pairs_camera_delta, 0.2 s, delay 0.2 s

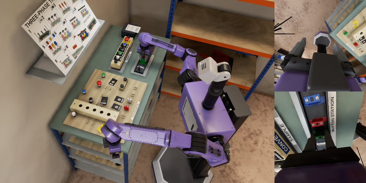R 48 -251 1856, -3 59 81, 94 28 -17, 31. L -104 276 1129, -3 59 81, -18 -80 58, 94. Base. Camera 1397, 3 -59 -81

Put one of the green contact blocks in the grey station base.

R: position x=+0 y=+1 z=+1 grip=+17 | L: position x=+0 y=+0 z=+0 | base forward=+0 left=+0 turn_left=+0.0
